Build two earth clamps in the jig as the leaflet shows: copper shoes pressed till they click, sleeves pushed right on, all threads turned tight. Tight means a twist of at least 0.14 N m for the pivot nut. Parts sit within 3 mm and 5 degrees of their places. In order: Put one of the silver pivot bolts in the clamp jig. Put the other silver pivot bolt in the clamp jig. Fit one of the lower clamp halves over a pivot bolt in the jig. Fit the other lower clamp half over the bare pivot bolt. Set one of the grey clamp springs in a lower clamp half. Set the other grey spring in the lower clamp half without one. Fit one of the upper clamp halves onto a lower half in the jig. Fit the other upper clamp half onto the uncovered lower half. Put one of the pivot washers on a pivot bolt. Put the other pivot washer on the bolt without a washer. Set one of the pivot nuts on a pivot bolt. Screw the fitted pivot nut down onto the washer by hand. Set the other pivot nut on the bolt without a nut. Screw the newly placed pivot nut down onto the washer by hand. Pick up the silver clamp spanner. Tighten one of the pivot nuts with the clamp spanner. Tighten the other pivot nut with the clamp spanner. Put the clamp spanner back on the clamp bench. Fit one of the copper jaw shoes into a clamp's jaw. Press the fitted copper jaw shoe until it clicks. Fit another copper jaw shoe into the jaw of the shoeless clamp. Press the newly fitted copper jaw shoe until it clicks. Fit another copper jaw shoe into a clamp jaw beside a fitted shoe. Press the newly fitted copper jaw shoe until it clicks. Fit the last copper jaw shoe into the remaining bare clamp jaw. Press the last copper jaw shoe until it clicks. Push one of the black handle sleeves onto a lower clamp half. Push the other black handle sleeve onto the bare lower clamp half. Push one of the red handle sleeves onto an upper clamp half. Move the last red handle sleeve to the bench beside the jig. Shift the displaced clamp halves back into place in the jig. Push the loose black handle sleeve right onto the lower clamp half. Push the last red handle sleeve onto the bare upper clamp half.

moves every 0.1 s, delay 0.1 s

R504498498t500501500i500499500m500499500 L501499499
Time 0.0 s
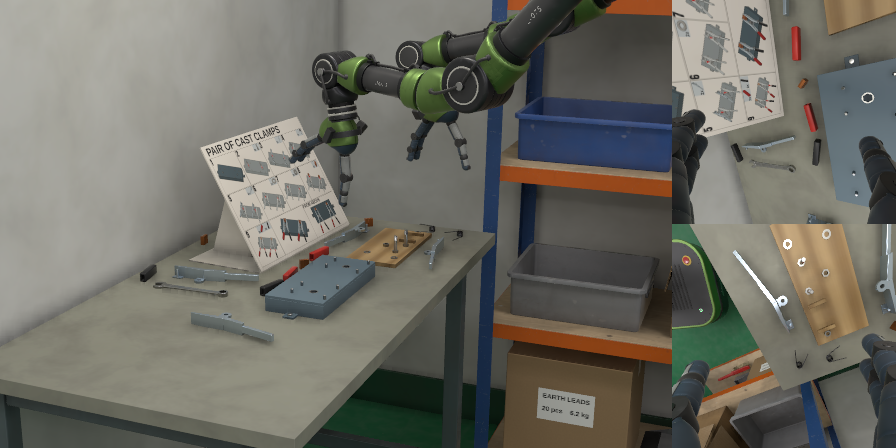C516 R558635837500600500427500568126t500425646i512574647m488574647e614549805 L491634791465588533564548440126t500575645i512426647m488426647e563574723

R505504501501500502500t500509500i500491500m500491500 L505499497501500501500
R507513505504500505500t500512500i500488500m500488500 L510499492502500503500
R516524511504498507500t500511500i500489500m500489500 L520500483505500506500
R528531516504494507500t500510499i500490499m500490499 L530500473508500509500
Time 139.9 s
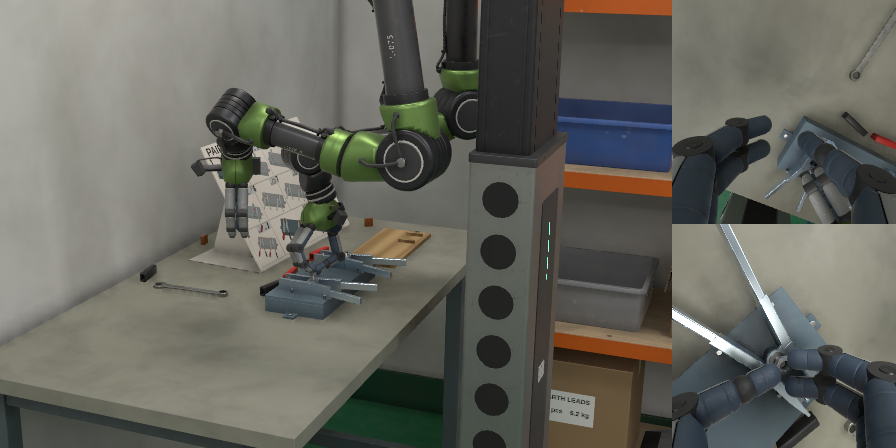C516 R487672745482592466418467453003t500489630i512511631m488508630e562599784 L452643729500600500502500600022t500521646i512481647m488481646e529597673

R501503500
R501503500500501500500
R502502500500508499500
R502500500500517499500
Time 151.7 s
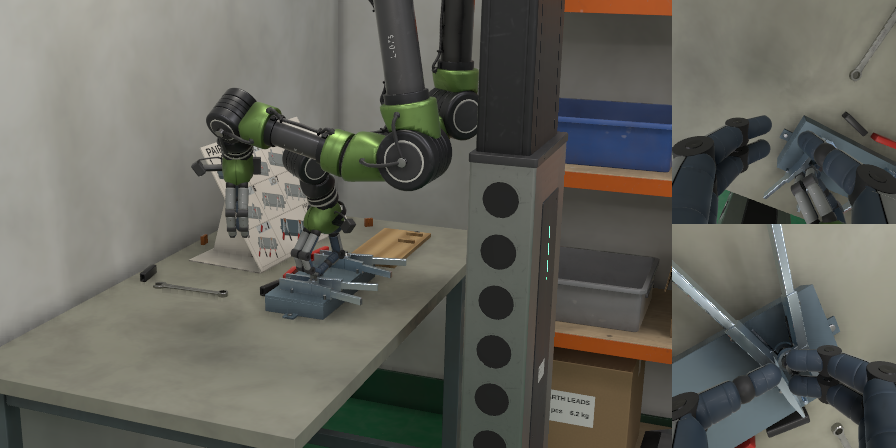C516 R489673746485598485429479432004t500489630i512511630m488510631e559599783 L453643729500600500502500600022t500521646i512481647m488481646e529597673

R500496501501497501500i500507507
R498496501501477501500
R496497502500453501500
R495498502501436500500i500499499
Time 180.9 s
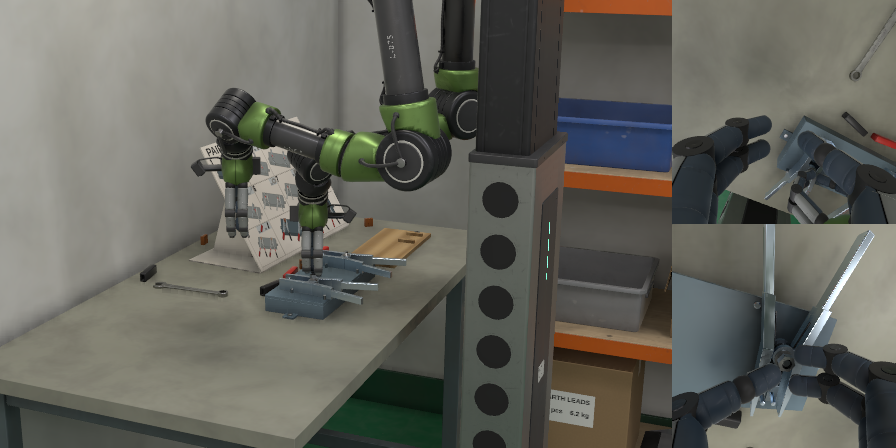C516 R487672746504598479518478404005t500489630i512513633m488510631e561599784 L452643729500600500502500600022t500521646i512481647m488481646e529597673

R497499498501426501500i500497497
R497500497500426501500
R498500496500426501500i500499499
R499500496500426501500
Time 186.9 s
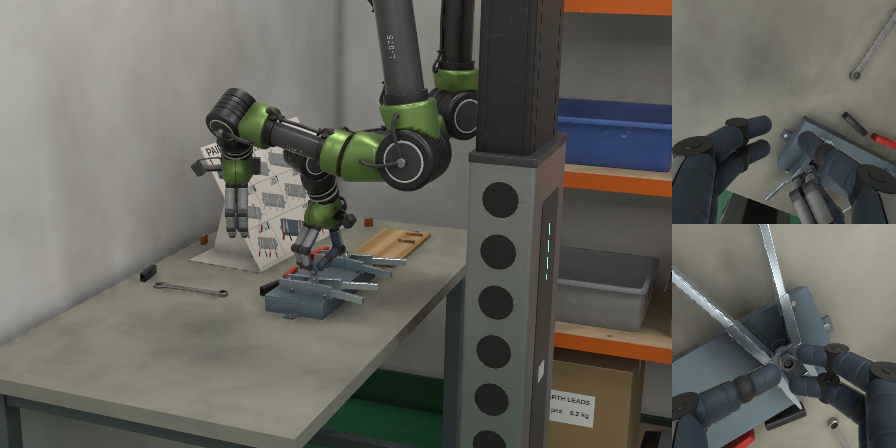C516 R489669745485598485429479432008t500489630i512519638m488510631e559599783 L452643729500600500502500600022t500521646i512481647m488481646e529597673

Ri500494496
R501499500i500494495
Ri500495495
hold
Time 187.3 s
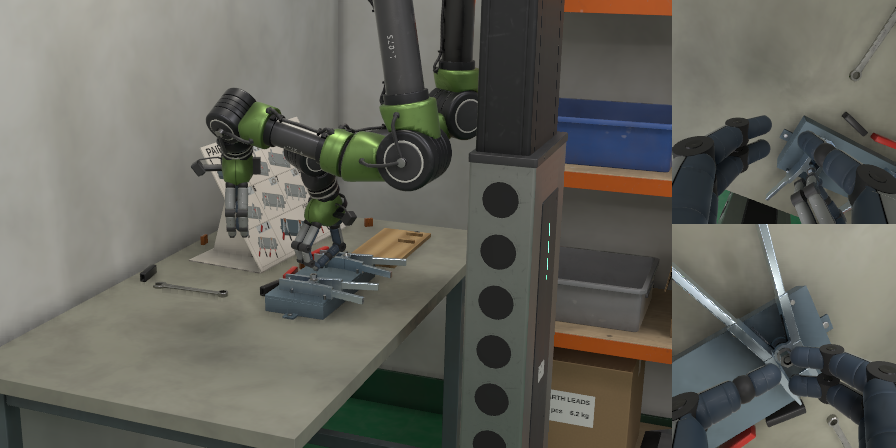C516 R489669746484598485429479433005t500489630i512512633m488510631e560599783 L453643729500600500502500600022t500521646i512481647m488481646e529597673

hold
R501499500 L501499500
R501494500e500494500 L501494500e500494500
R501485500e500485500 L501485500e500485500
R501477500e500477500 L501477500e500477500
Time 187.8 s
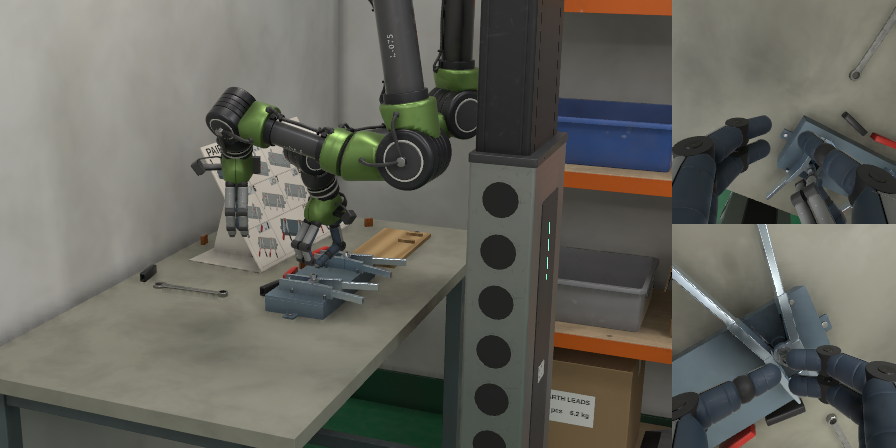C516 R489667746484598485429479433004t500489630i512510631m488510631e560597783 L452641729500600500502500600022t500521646i512481647m488481646e529595673

R501475500e500474500 L501474500e500474500
R501478500e500477500 L502477500e500477500
R501486500e500485500 L501485500e500485500
hold
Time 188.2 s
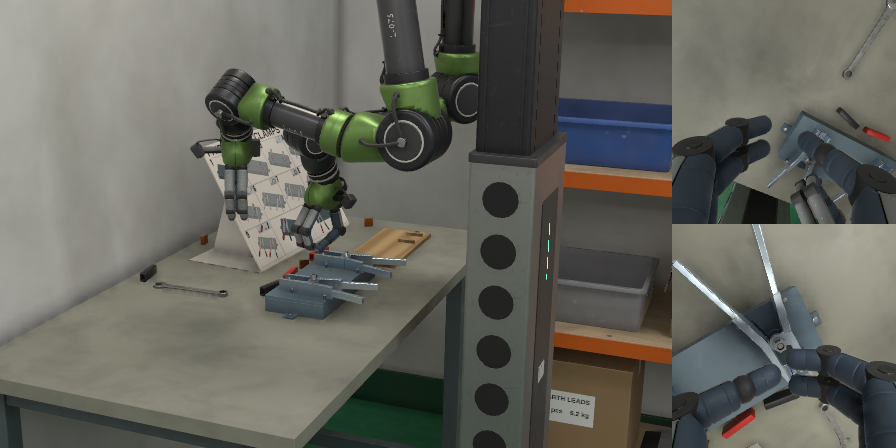C516 R489660746484598485429479433004t500489630i512510631m488510631e560589783 L453633729500600500502500600022t500521646i512481647m488481646e529587673

L501498500
hold
hold
R501500500500491503500
R500500500501479505500
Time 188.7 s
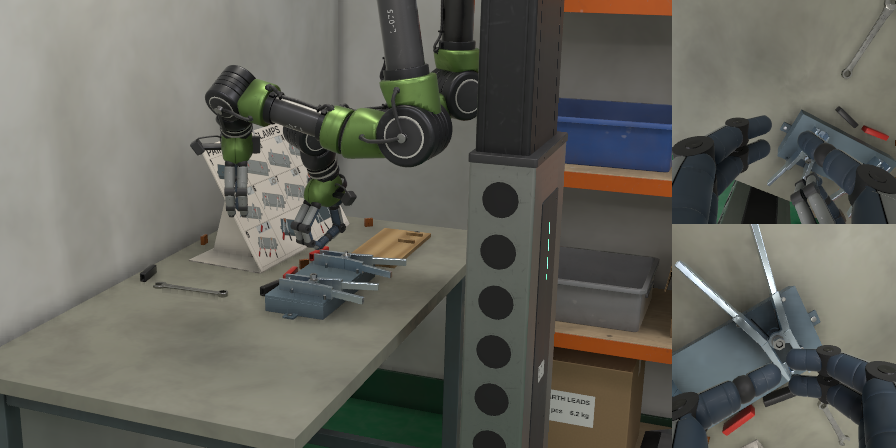C516 R489659745484598485431478431004t500489630i512510631m488510631e560589784 L453633729500600500502500600022t500521646i512481647m488481646e529587673

R499500500506463503500
R498499499510449501500
R497499498512440498500
R497499498512435497500
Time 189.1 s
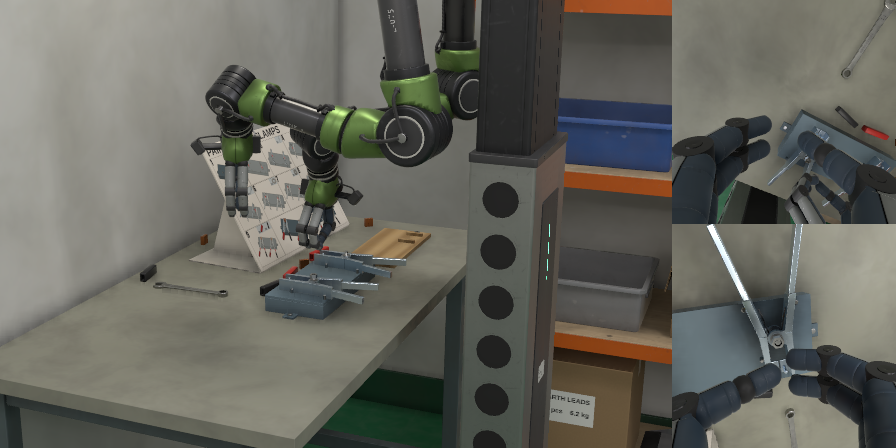C516 R488659745492599487484486402004t500489630i512510631m488510631e560589784 L453633729500600500502500600022t500521646i512481647m488481646e529587673

R497499498510433496500
R498499498508432495500
R498499499505432495500
R498499500502432494500
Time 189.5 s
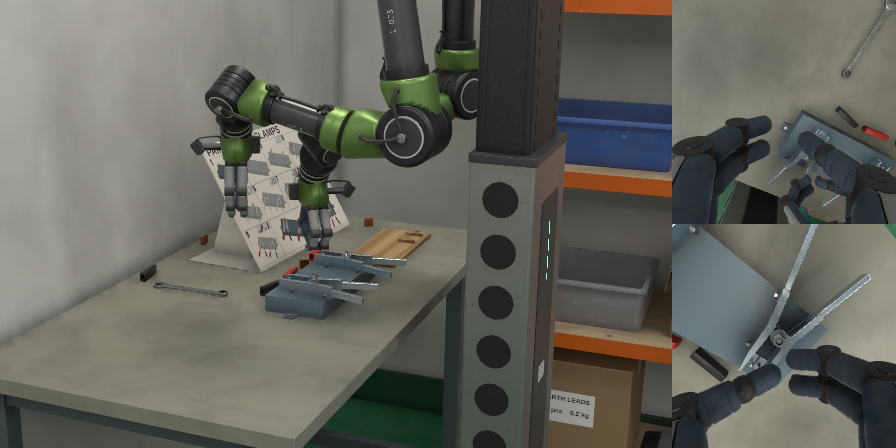C516 R487659744505600493551492414004t500489630i512510631m488510631e561589785 L453633729500600500502500600022t500521646i512481647m488481646e529587673

R498500500500433494500
R498504500499433493500
R497515498497435494500
R497526499496439494500
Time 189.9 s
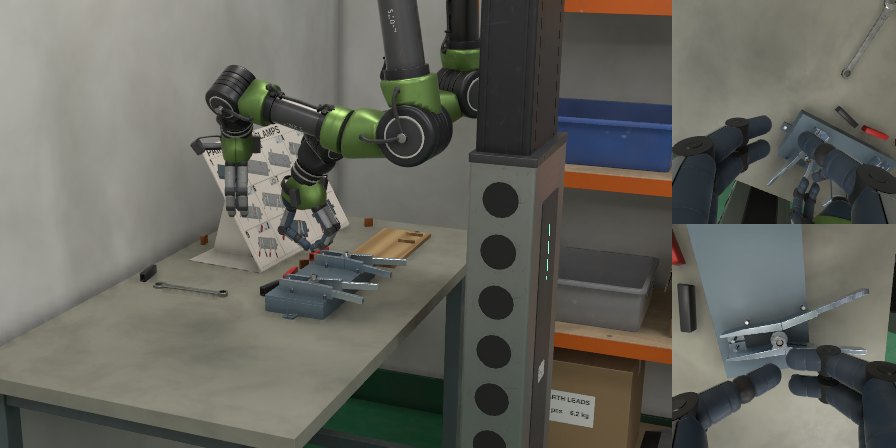C516 R486661744516599501596484476004t500489630i512510631m488510631e565588787 L453633729500600500502500600022t500521646i512481647m488481646e529587673

R497530499496453495500
R498526500496468497500
R499517500498482498500
hold
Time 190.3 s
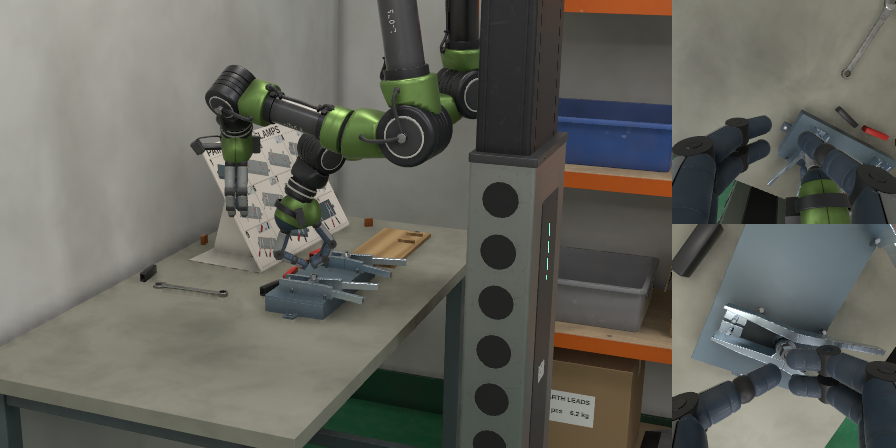C516 R485670744520598505595479522004t500489630i512510631m488510631e564589786 L453633729500600500502500600022t500521646i512481647m488481646e529587673

hold
hold
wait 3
R501506500
R501511500500504500500
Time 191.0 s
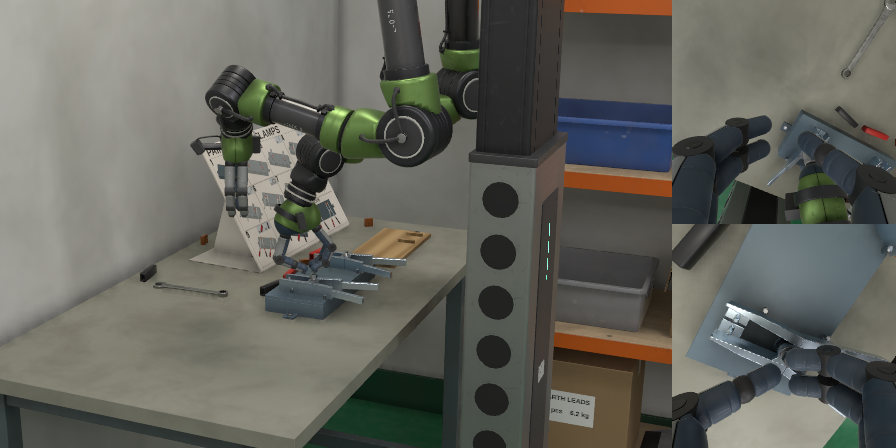C516 R485671744520598505595479523004t500489630i512510631m488510631e563589786 L453633729500600500502500600022t500521646i512481647m488481646e529587673

R501511502500522500500
R501506504500544500500
R502502505500562500500
R503502506500571500500
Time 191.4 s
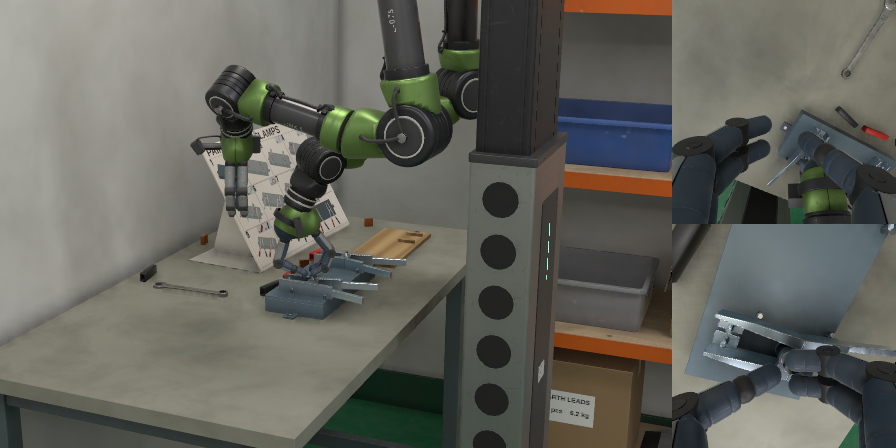C516 R486673745521598499597479494003t500489630i512509629m488510631e562589785 L453633729500600500502500600022t500521646i512481647m488481646e529587673

R503502506500574501500
R504501506501575501500i500503503
R505501505501576500500
R507501504501576500500i500504504
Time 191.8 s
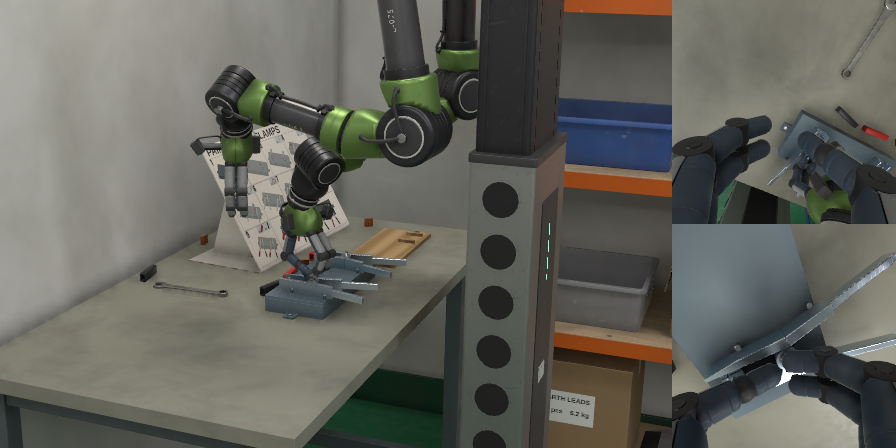C516 R486673746513598482559478422002t500489630i512507628m488510631e560589784 L453633729500600500502500600022t500521646i512481647m488481646e529587673

R507501502501576500500i500505505
R508501501501576499500
R508502500501576499500i500506505
R507502499500576499500
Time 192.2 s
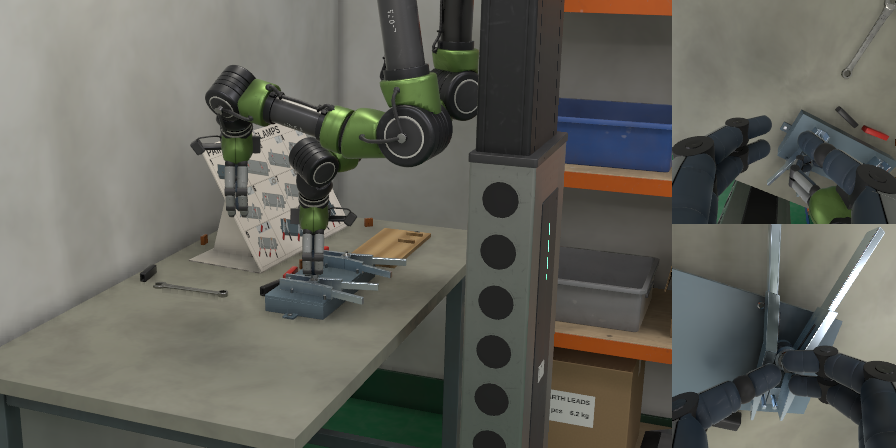C516 R488673746494598479477478405003t500489630i512508629m488510631e558589782 L453633729500600500502500600022t500521646i512481647m488481646e529587673

R507502497500576499500i500506506
R506502496500576499500i500507506
R505502495500575498500
R504502495500575498500i500507506
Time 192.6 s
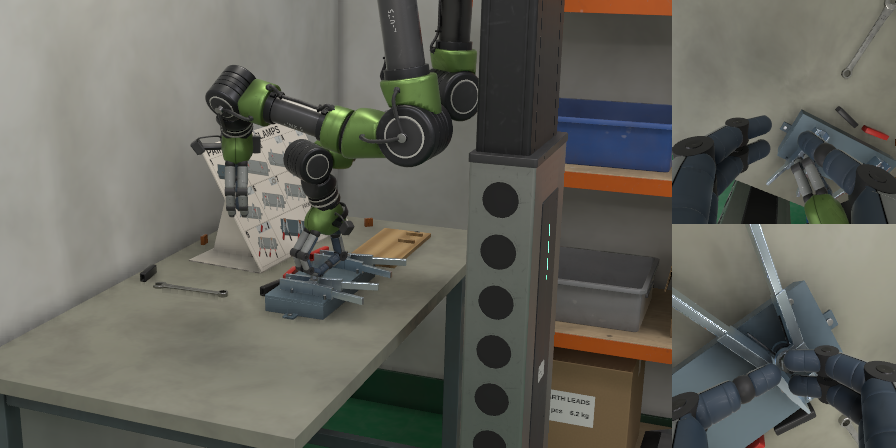C516 R489673745479597493408478468003t500489630i512509629m488510631e557589782 L453633729500600500502500600022t500521646i512481647m488481646e529587673

R502502495499576499500
R501502494499576499500i500507506
R500502495499576499500
R498502495499576499500i500508506
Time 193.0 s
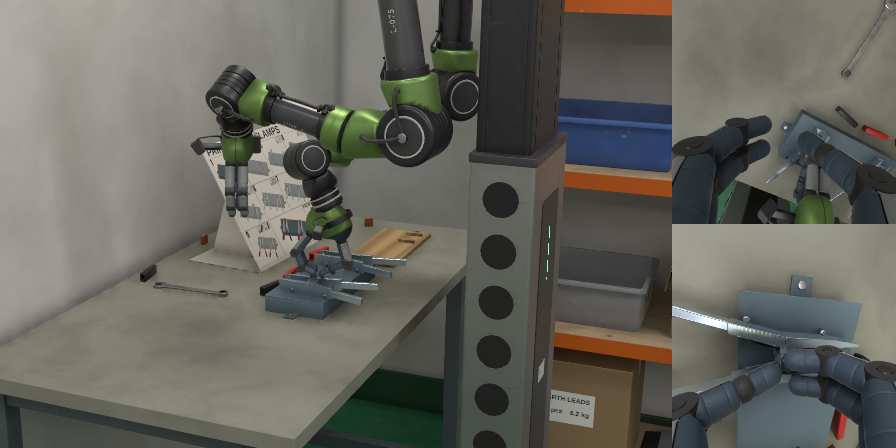C516 R489673744480598509412478541003t500489630i512509630m488510631e558589783 L453633729500600500502500600022t500521646i512481647m488481646e529587673

R497503496499576500500
R496503497499576500500
R496503499499576500500
R496503501499576500500
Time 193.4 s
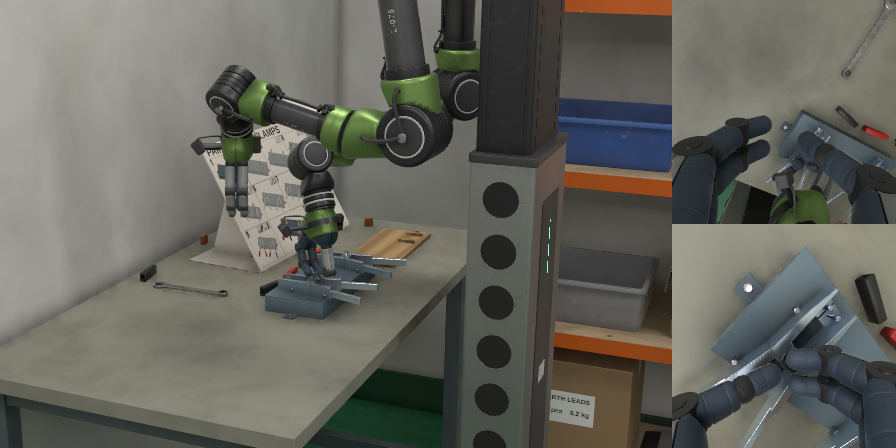C516 R487673743497598522487478597004t500489630i512511631m488510631e561589784 L453633729500600500502500600022t500521646i512481647m488481646e529587673

R496503502499574500500
R496503502499572501500
R497503502499556501500i500505505
R499503501499533501500i500504505
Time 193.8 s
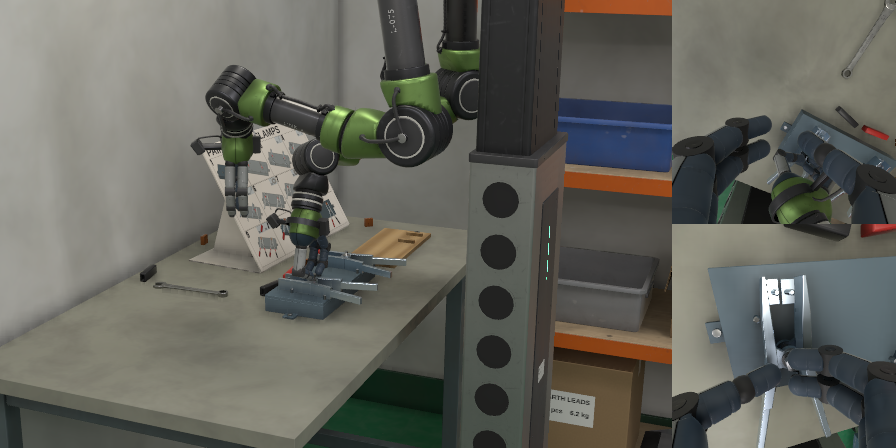C516 R486673743512598518556478580005t500489630i512512631m488510631e562589785 L453633729500600500502500600022t500521646i512481647m488481646e529587673

R501503501499514501500
hold
Ri500503505
hold
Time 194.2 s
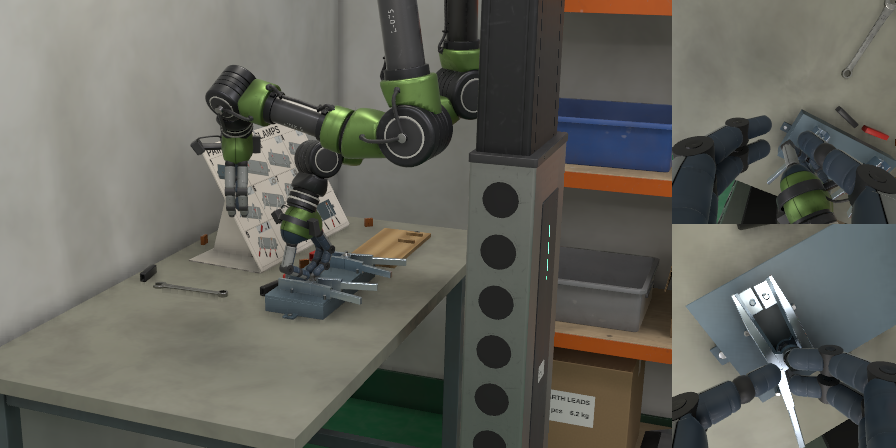C516 R486673743515598514571480567005t500489630i512512631m488510631e563589785 L453633729500600500502500600022t500521646i512481647m488481646e529587673

R502503501
R502501501i500503504
R502497501
R502490501
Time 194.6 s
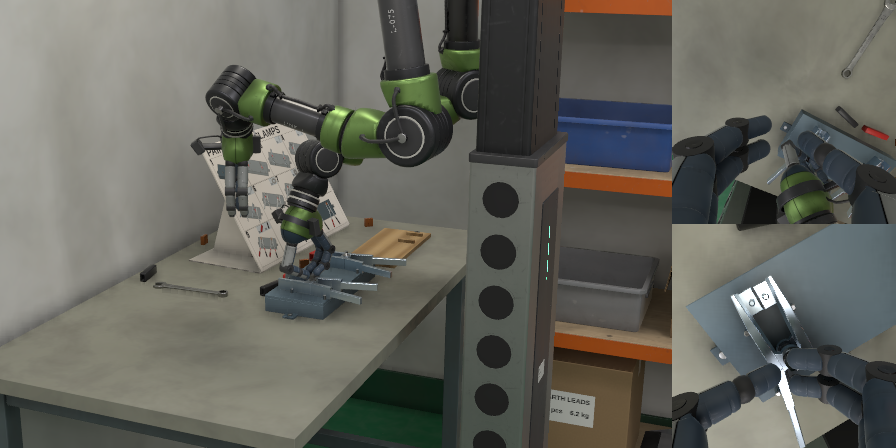C516 R486673743514598514571480567004t500489630i512511632m488510631e563589785 L453633729500600500502500600022t500521646i512481647m488481646e529587673

R502485501
R501484500i500499499
R501487500i500497496
hold
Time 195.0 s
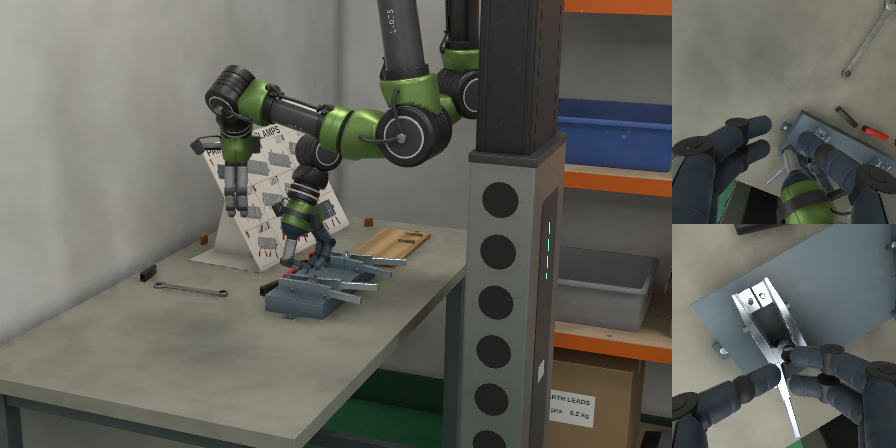C516 R486668743515598514571480567005t500489630i512513634m488510631e564589786 L453633729500600500502500600022t500521646i512481647m488481646e529587673

Ri500498497
Ri500499499
hold
hold
R502503500500477500500
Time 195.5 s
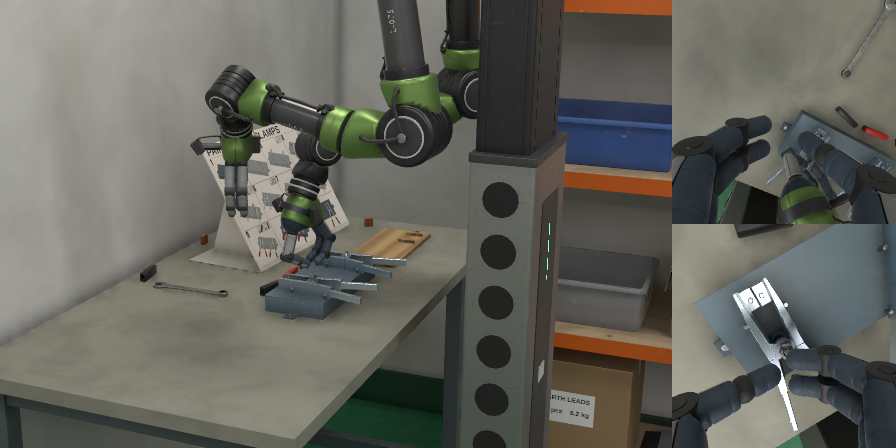C516 R486667743515598515570479568004t500489630i512510631m488510631e565589786 L453633729500600500502500600022t500521646i512481647m488481646e529587673

R504507500500453500500
R505507500500434500500
R505505499500428500500
R505502499500425500500
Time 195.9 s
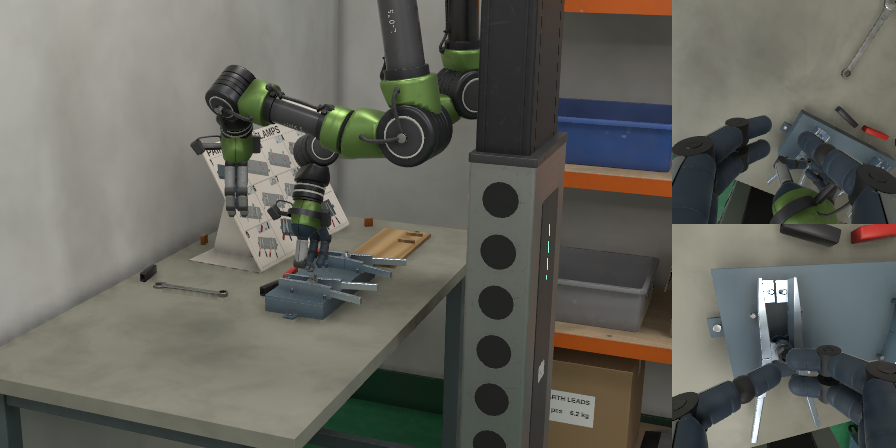C516 R487669744504598521517478596004t500489630i512510631m488510631e563589785 L453633729500600500502500600022t500521646i512481647m488481646e529587673

R506501499499425500500
R506501501499425499500
R505501502499425499500
R504501504500425500500
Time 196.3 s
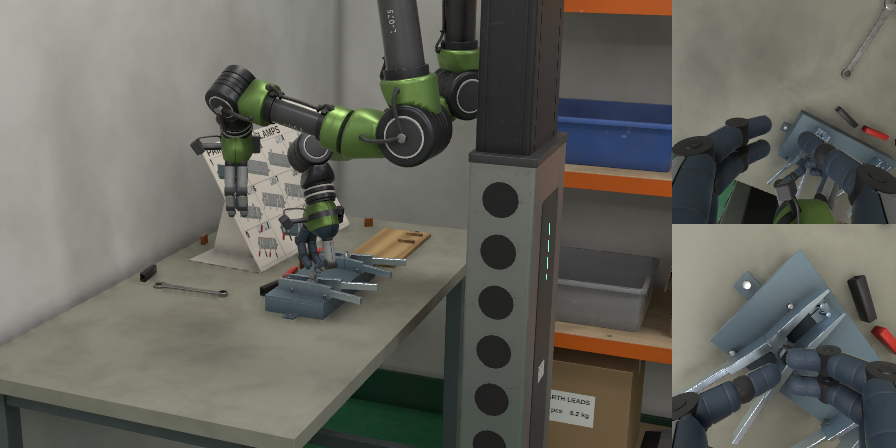C516 R488670744486598516436479574004t500489630i512510631m488510631e560589784 L453633729500600500502500600022t500521646i512481647m488481646e529587673

R504501504500425500500
R503501505500425499500
R502501505501425499500
R500501505501425499500
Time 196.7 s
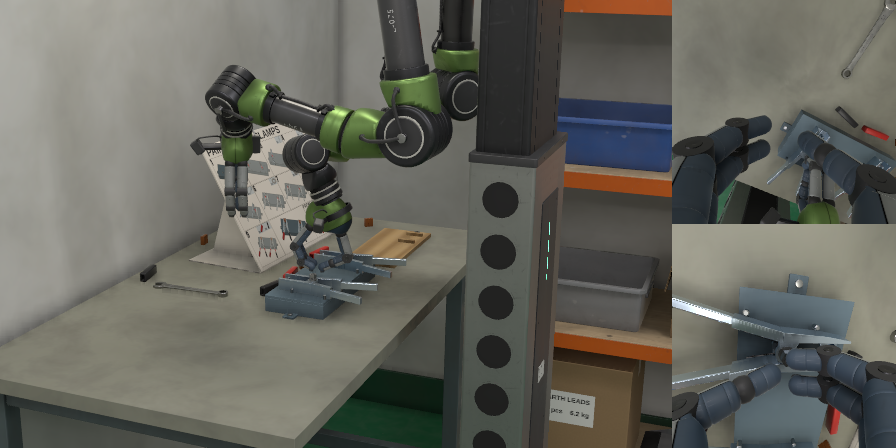C516 R489670746479598497403478486004t500489630i512510631m488510631e558589782 L453633729500600500502500600022t500521646i512481647m488481646e529587673

R499501505501425500500
R498501504501425500500
R498501504501425500500
R497501503501425499500
